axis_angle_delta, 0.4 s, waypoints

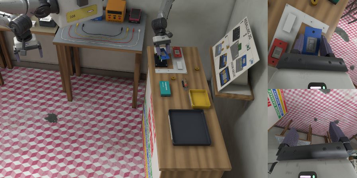R 416 -445 299, 4 2 -100, -24 -97 -3, 94. L 523 319 81, 62 -18 -76, -29 -96 0, 49. Base. Camera 1622 -723 1262, -56 43 -71, 56 83 5

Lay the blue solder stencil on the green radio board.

right position: 0.0 0.0 0.0
left position: -1.3 -0.4 -0.6; rotation: -0.02 0.03 -1.00 15.4; gripper: 3.9
base: 0.0 0.0 0.0
